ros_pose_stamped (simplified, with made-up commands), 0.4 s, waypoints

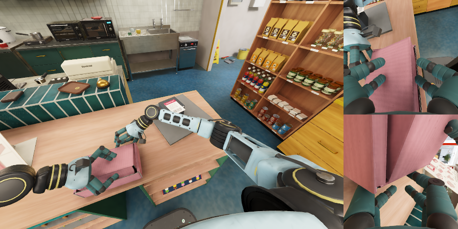R 476 106 905, -13 83 -55, -9 54 84, 17, tips 19 -17 131, 19 17 131, -19 16 131, -19 -16 131. L 345 111 964, 15 -76 -63, -97 0 -23, 52, tips 19 34 117, 19 -34 117, -19 -37 119, -19 34 117. Base. Head -20 45. Camera 129 -26 1387, 66 -24 -71, -34 -94 0
right_pose: {position: {x: 0.4762, y: 0.1062, z: 0.9054}, orientation: {x: 0.071, y: -0.877, z: -0.474, w: 0.038}}
right_gripper: {position: 0.0174}
right_thumb: {thumb_x: 0.0187, thumb_y: -0.0167, thumb_z: 0.1308}
right_index: {index_x: 0.0186, index_y: 0.0169, index_z: 0.1314}
right_middle: {middle_x: -0.0186, middle_y: 0.0162, middle_z: 0.1309}
right_ring: {ring_x: -0.0186, ring_y: -0.0161, ring_z: 0.1309}
left_pose: {position: {x: 0.3453, y: 0.1112, z: 0.9638}, orientation: {x: 0.603, y: -0.671, z: 0.369, w: 0.223}}
left_gripper: {position: 0.0520}
left_thumb: {thumb_x: 0.0186, thumb_y: 0.0342, thumb_z: 0.1174}
left_index: {index_x: 0.0186, index_y: -0.0340, index_z: 0.1172}
left_middle: {middle_x: -0.0186, middle_y: -0.0367, middle_z: 0.1185}
left_ring: {ring_x: -0.0186, ring_y: 0.0338, ring_z: 0.1168}
base: {forward: 0.0000, left: 0.0000, turn_left: 0.000}
head: {pan: -0.343, tilt: 0.786}

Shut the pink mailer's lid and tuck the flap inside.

right_pose: {position: {x: 0.4768, y: 0.1061, z: 0.9052}, orientation: {x: 0.071, y: -0.877, z: -0.473, w: 0.039}}
right_gripper: {position: 0.0172}
right_thumb: {thumb_x: 0.0187, thumb_y: -0.0169, thumb_z: 0.1308}
right_index: {index_x: 0.0186, index_y: 0.0166, index_z: 0.1306}
right_middle: {middle_x: -0.0186, middle_y: 0.0169, middle_z: 0.1311}
right_ring: {ring_x: -0.0186, ring_y: -0.0164, ring_z: 0.1310}
left_pose: {position: {x: 0.3412, y: 0.1109, z: 0.9535}, orientation: {x: 0.652, y: -0.630, z: 0.275, w: 0.320}}
left_gripper: {position: 0.0519}
left_index: {index_x: 0.0186, index_y: -0.0342, index_z: 0.1178}
left_middle: {middle_x: -0.0186, middle_y: -0.0326, middle_z: 0.1155}
left_ring: {ring_x: -0.0186, ring_y: 0.0329, ring_z: 0.1168}
base: {forward: -0.0002, left: 0.0002, turn_left: 0.000}
